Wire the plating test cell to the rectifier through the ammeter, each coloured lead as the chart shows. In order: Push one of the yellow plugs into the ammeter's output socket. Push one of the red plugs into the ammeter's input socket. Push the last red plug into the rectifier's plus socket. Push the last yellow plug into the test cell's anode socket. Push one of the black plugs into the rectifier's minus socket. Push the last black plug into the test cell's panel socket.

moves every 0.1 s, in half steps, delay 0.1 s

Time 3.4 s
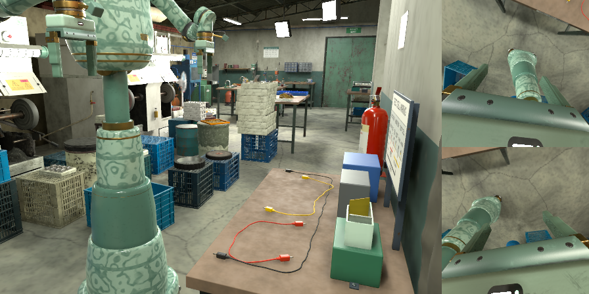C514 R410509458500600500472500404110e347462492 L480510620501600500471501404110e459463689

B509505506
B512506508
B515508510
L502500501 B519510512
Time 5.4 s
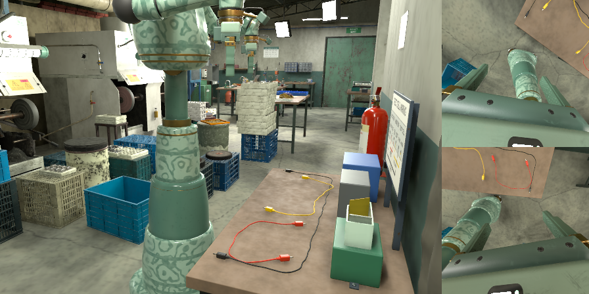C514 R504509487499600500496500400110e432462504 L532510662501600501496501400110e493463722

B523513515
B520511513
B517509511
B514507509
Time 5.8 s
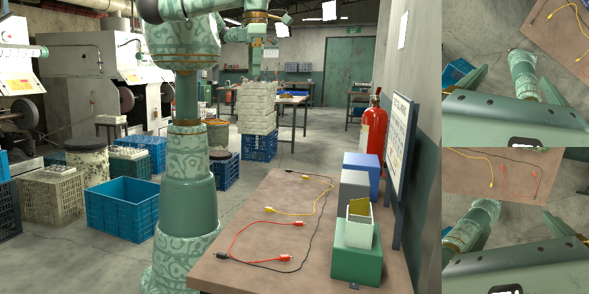C514 R520509495499600500501500400110e448462509 L540510671501600500500500400110e499463730

B511506507
B507504505
hold
hold
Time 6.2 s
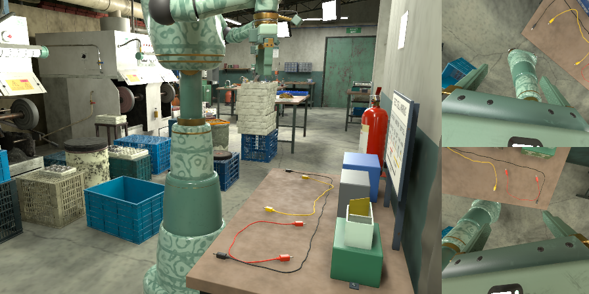C514 R526509498499600500503500400110e455462511 L543510674501600501502501400110e502463733

hold
hold
hold
hold
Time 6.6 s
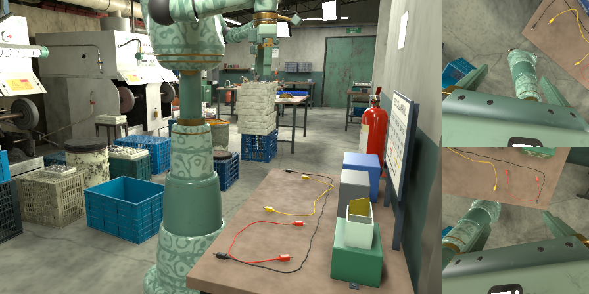C514 R526509498500600500503500400110e456462511 L543510674501600501502501400110e502463733

hold
R498504499e498496493 L500504500
R498510499e495490483 L498510499e508500506
R500518500e494492478 L498516499e513502510
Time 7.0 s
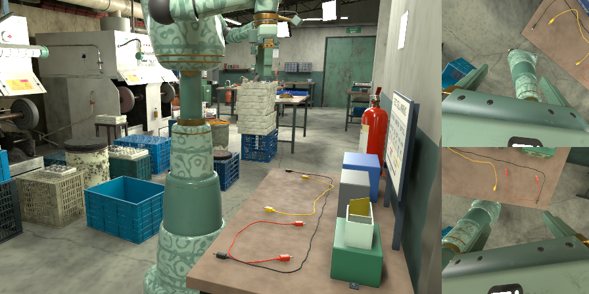C514 R526509498499600500503500400110e455462511 L543511674501600501502501400110e502463733

R500522500e496498479 L500522500e510510510
R499530502e496508482 L502530501e508520506
R499536502e498514483 L499538502e508526506
R500542500e500520484 L499542502e508532506
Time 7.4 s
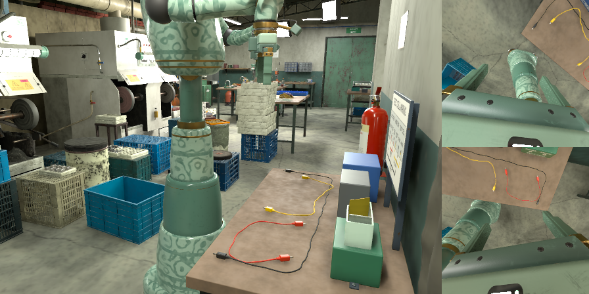C514 R526516498499600500503500400110e454462506 L543517674501600501502501400110e504465735

R500546500e500524487 L500546500e505536504
R500550500e500526490 L500550500e503536502
R500548500e500526490 L500548500e503536502
R500540500e499526492 L500540500e505534504
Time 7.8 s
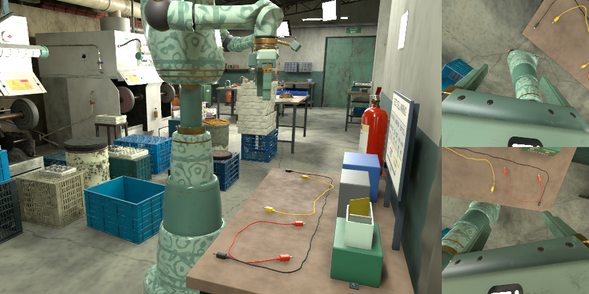C514 R526525498499600500503500400110e454467504 L543526674501600501502501400110e505473736

R499536502e499528492 L500538500e505534504
R500540500e501530493 L497542500e503536502
R500540500e501530493 L497540500e503536502
R498540499e499530494 L500538500e503536502
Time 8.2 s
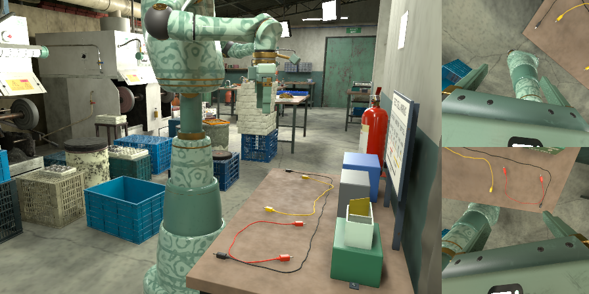C514 R526535498500600500503500400110e454473502 L543537674501600501502501400110e506481736

R500540500e499530494 L500538500e504536501
R500538500e501530493 L500540500e505536504
R499540502e501532493 L500540500e505536504
R499544502e501534496 L499544502e503538502
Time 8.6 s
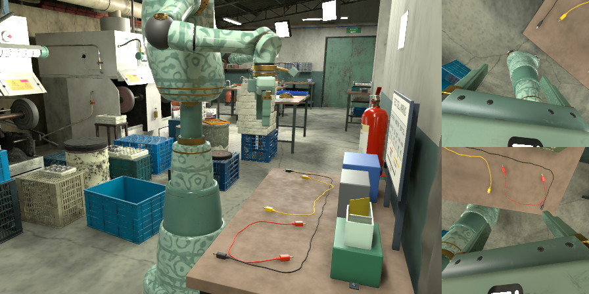C514 R526544498500600500503500400110e455479500 L543545674501600501502501400110e507488737

R498542499e501534496 L499542502e503538502
R498538499e501532496 L500538500e504538501
R500542500e501532496 L500542500e504540501
R500542500e504534495 L500544500e504540501
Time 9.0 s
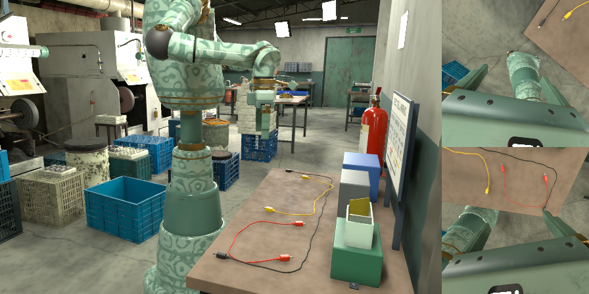C514 R526553498500600500503500400110e455486499 L543554674501600501502501400110e507497737

R500540500e502534497 L500540500e506538502
R500542500e502534497 L500542500e504540501
R500542500e502534497 L500542500e503540502
R500540500e502534497 L500540500e505538504
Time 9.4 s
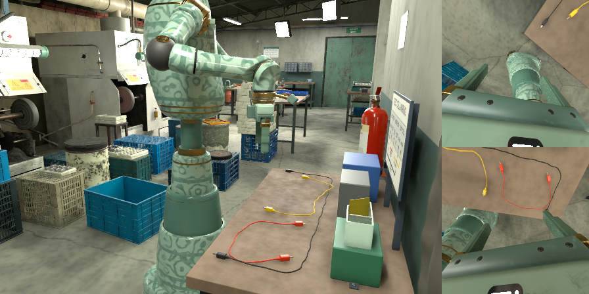C514 R526562498499600500503500400110e455494499 L543564674501600501502501400110e508505738

R499542502e502536497 L500542500e506538502
R499540502e501534498 L499542502e506540502
R500542500e502536497 L499542502e503540502
R498540499e502534497 L500540500e506538502
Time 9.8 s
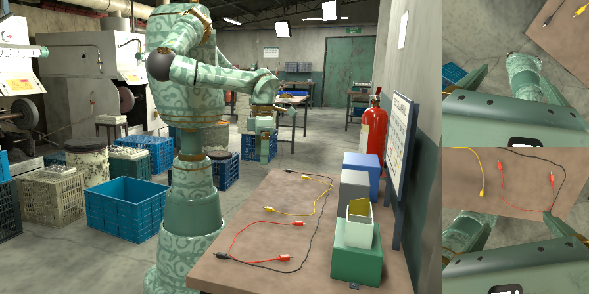C514 R526571498500600500503500400110e455501498 L543573674501600501502501400110e509514738

R498542499e501534498 L500540500e506538502
R500540500e501534498 L500538500e506538502
R500538500e502534497 L500538500e506538502
R499542502e504536498 L497544500e506540502
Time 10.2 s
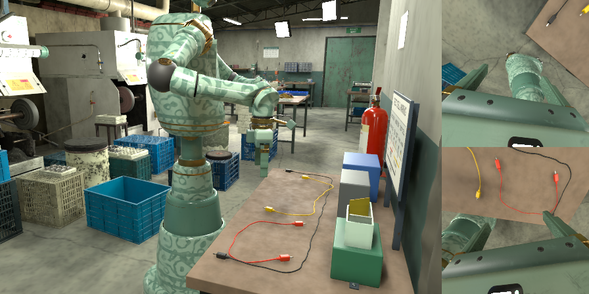C514 R526580498500600500503500400110e456509497 L543582674501600501502501400110e510522739

R499542502e503538500 L497544500e506540502
R500540500e503536500 L500542500e506540502
R500540500e503534500 L500540500e506540502
R500540500e503534500 L500540500e508538503
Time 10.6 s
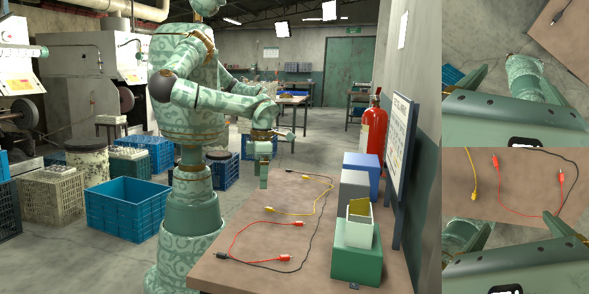C514 R526588498500600500503500400110e456516497 L543590674501600501502501400110e512531739

R500540500e503534500 L500538500e508538503
R500540500e503534500 L500538500e508538503
R500538500e503534500 L500540500e508538503
R497536500e501534498 L500538500e509536505
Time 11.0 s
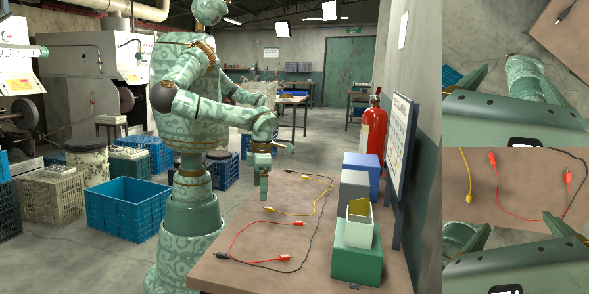C514 R526597498500600500503500400110e456524497 L543598674501600501502501400110e513539740

R497532500e500532500 L499532502e512534504
R500526500e500530500 L499524502e511530506
R500520500e501520498 L500518500e510522503
R500512500 L500512500e507510501
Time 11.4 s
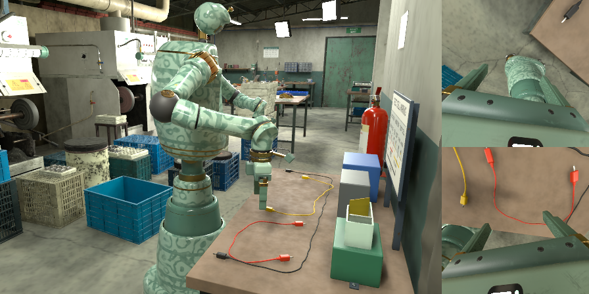C514 R526605498500600500503500400110e456531497 L543606674501600501502501400110e515546741

L500506500e504502501
hold
hold
hold
R500502503500496500500
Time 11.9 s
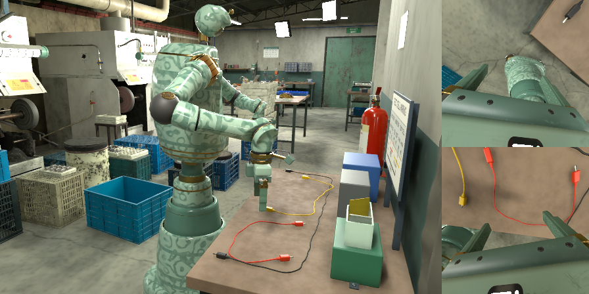C514 R526605498500600500503500400110e456532497 L543607674501600501502501400110e516547741

R502502504500492497496
R504504508501484496500
R506504512501476496460
R508504516502470494460
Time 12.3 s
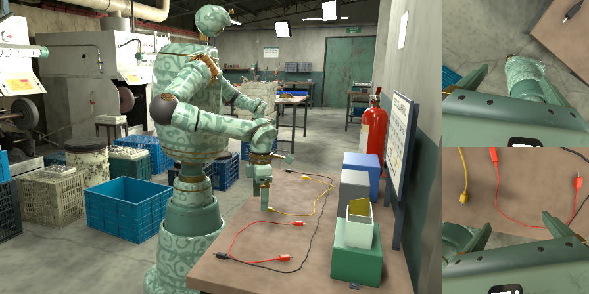C514 R527606499502600500512500401092e456533497 L543607674501600501502501400110e516548741

R509504517501466493460
R509506517502464491470
R508506519503466492500
R508506519503466492500
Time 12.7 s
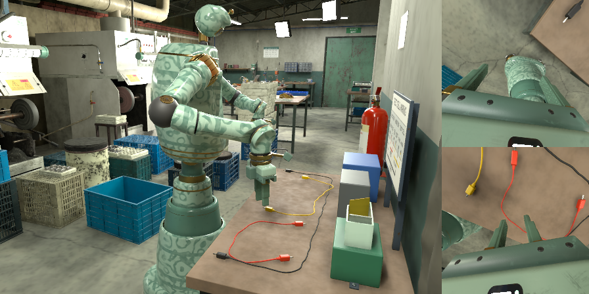C514 R529607503507600503536500407036e455535498 L543607674501600501502501400110e516548741

R511504519503464492500
R509504517505464494500
R508506519505466494500
R507506521505466494500
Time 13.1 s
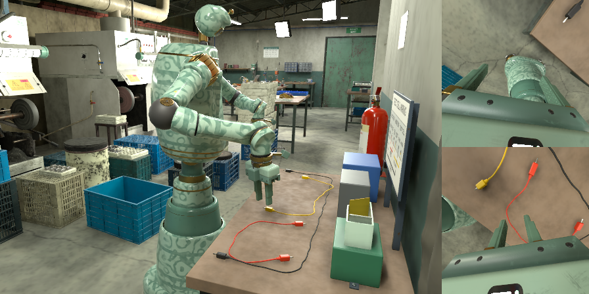C514 R531608507510599508560500420036e455536499 L543607674501600501502501400110e516548741

R508504522505464494500
R510504520507464495500
R508504519507464495500
R505504519505466497500
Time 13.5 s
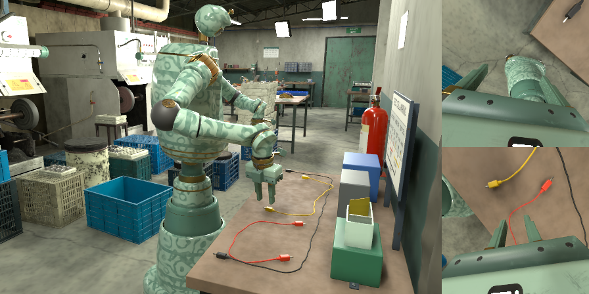C514 R533610511511598515579500438036e456537499 L543607674501600501502501400110e516548741

R505504519505466497500
R507504521508464496500
R508504519508464496500
R505506519507464498500
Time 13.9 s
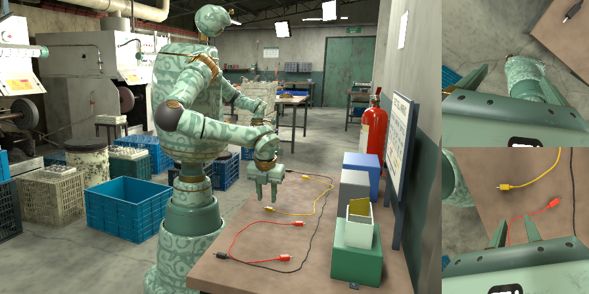C514 R534611516509597522592500462036e459538498 L543607674501600501502501400110e516548741

R505504519507466498500
R505504519508466499500
R505504519508464499500
R505504519508464499500e526508500
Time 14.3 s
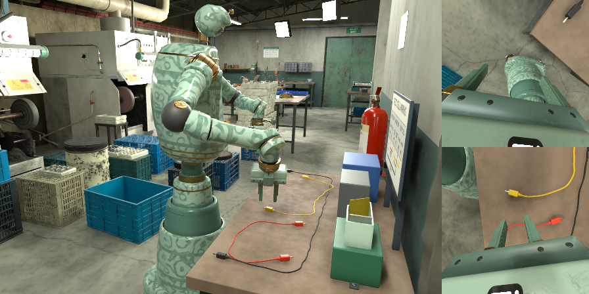C514 R536612520503595530599501487036e464538497 L543607674501600501502501400110e516548741

R505504519508466499500
R505504519507466501500
R504504518507464501500
R504504518507464501500
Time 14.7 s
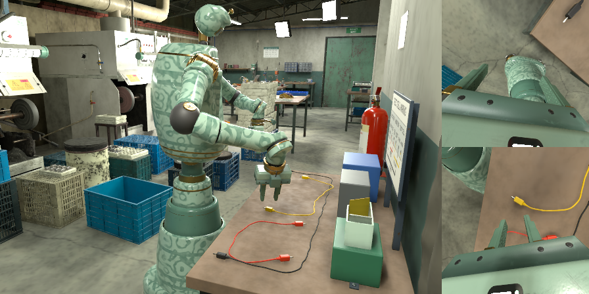C514 R537613524495594535599501514036e471539497 L543607674501600501502501400110e516547741

R504504518509464502500
R505504517508464503500
R504504518508464503500
R504502518506466502500
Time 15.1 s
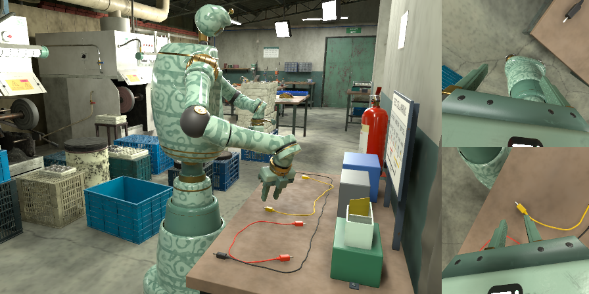C514 R538614528483591537592501540036e478542497 L543607674501600501502501400110e516547741

R502502517505466504500
R504504518506464505500
R505504517506464505500
R505504514505468504500
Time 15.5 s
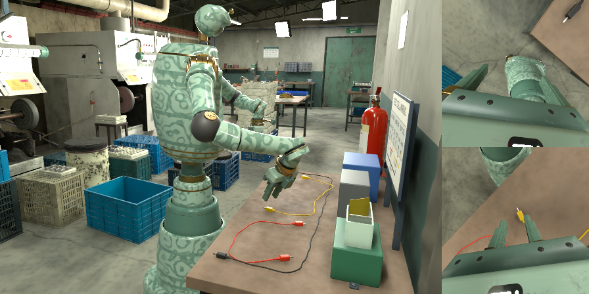C514 R539615532471589536578501563036e485546500 L543607674501600501502501400110e516547741

R501502511505474504500
R501502508503482502500
R501502506502488501500
hold
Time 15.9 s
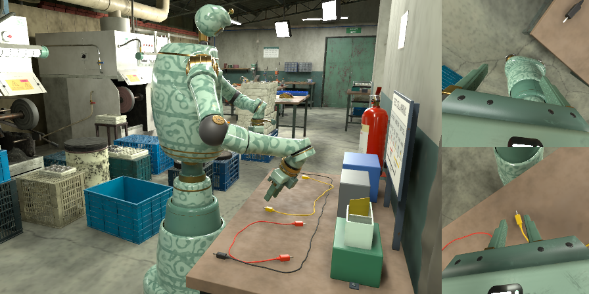C514 R539616534463587532566500575036e491549503 L543607674501600501502501400110e516547741

hold
hold
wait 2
R499506502500498500500
R498516503
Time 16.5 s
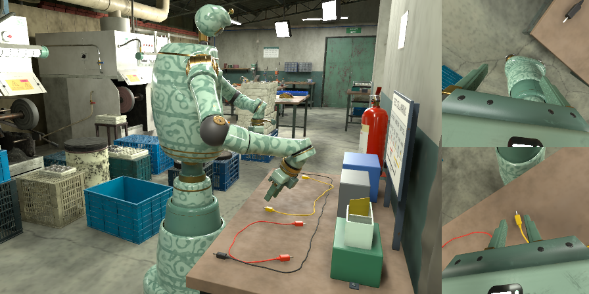C514 R539616534462587532564500576036e492550503 L543607674501600501502501400110e516547741

R499530504500496500500
R501538506500492500500
R501538506
R499534502e501526521
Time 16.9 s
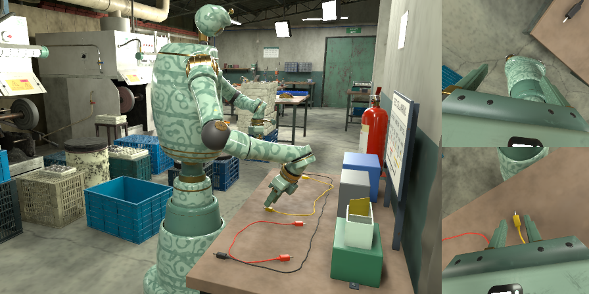C514 R539623535460587530561500579036e493554506 L543607674501600501502501400110e516547741

R497524500
R500514500
R500506500
R500502500
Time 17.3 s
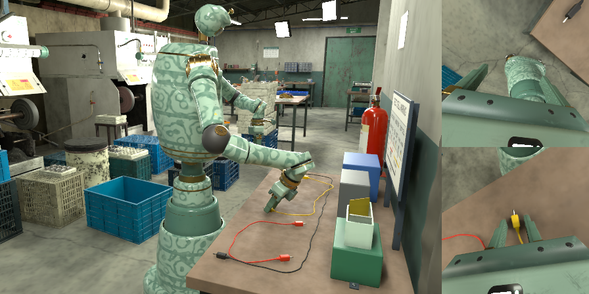C514 R539627535460587530561500579036e493557509 L543607674501600501502501400110e516547741

hold
hold
R500498500500498500464
hold
R500500500500500500500
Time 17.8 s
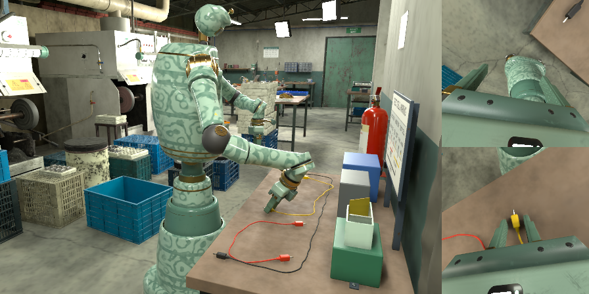C514 R539627535460587530561500579019e493558509 L543607674501600501502501400110e516547741

hold
hold
hold
R499494502
R499488502500504500500
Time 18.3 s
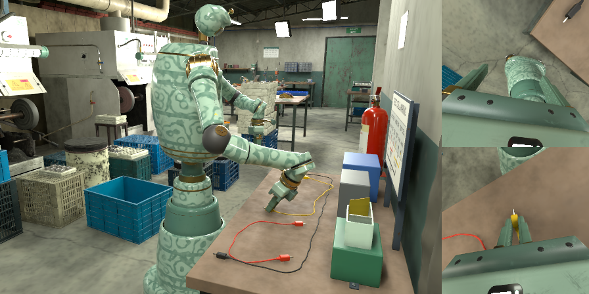C514 R539627535460587530561500579013e493558510 L543607674501600501502501400110e516547741

R500480500500510500500
R502476501500516500500
R500474503500524500500
R502476504500530500500
